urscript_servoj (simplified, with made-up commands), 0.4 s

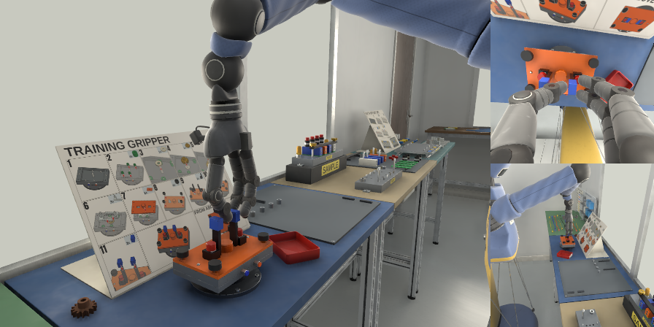R joints 118 3 -109 111 -66 21 -76, 582 156 131, -2 -6 -100, 5 -100 5, 17, tips 0 -20 176, 15 20 178, -15 18 178. Torso joints 664. Base. Camera 185 646 342, 59 -79 -19, -80 -60 -1
servoj([2.0512, 0.0461, -1.9100, 1.9368, -1.1601, 0.3700, -1.3202])
rq_move(227)
set_thumb([0.000, -0.020, 0.176])
set_index([0.015, 0.020, 0.178])
set_middle([-0.015, 0.018, 0.178])
set_torso([0.664])
set_base([0.000, 0.000, 0.0000])

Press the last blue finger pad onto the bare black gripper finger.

servoj([2.0534, 0.0467, -1.9084, 1.9362, -1.1613, 0.3729, -1.3211])
rq_move(215)
set_thumb([0.000, -0.024, 0.176])
set_index([0.015, 0.022, 0.178])
set_middle([-0.015, 0.022, 0.178])
set_base([0.000, 0.000, -0.0001])
